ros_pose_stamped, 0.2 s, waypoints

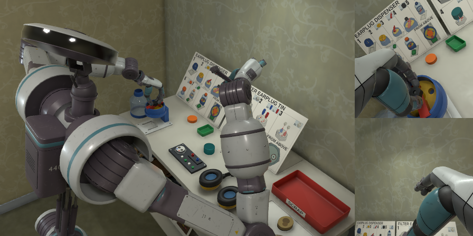R 641 -70 561, 40 74 -55, 89 -15 43, 119, tips 21 -14 152, 30 130 154, 6 130 155. L 626 499 155, 0 1 -100, -100 8 0, 19, tips 24 -39 153, 33 -80 153, 9 -76 154. Camera -253 -874 1193, 49 65 -58, 80 -60 0
right_pose: {position: {x: 0.6406, y: -0.0700, z: 0.5608}, orientation: {x: -0.606, y: -0.638, z: -0.459, w: 0.126}}
right_gripper: {position: 0.1190}
right_thumb: {thumb_x: 0.0213, thumb_y: -0.0136, thumb_z: 0.1519}
right_index: {index_x: 0.0299, index_y: 0.1296, index_z: 0.1536}
right_middle: {middle_x: 0.0058, middle_y: 0.1303, middle_z: 0.1545}
left_pose: {position: {x: 0.6257, y: 0.4992, z: 0.1548}, orientation: {x: -0.676, y: 0.736, z: 0.004, w: 0.004}}
left_gripper: {position: 0.0192}
left_thumb: {thumb_x: 0.0245, thumb_y: -0.0386, thumb_z: 0.1528}
left_index: {index_x: 0.0329, index_y: -0.0802, index_z: 0.1533}
left_middle: {middle_x: 0.0091, middle_y: -0.0763, middle_z: 0.1544}

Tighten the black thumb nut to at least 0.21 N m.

right_pose: {position: {x: 0.6411, y: -0.0701, z: 0.5605}, orientation: {x: -0.606, y: -0.638, z: -0.458, w: 0.126}}
right_thumb: {thumb_x: 0.0212, thumb_y: -0.0135, thumb_z: 0.1519}
right_index: {index_x: 0.0300, index_y: 0.1295, index_z: 0.1536}
right_middle: {middle_x: 0.0057, middle_y: 0.1302, middle_z: 0.1545}
left_pose: {position: {x: 0.6288, y: 0.4980, z: 0.1548}, orientation: {x: -0.589, y: 0.808, z: -0.001, w: 0.001}}
left_gripper: {position: 0.0042}
left_thumb: {thumb_x: 0.0238, thumb_y: -0.0716, thumb_z: 0.1397}
left_index: {index_x: 0.0314, index_y: -0.0679, index_z: 0.1495}
left_middle: {middle_x: 0.0080, middle_y: -0.0587, middle_z: 0.1464}
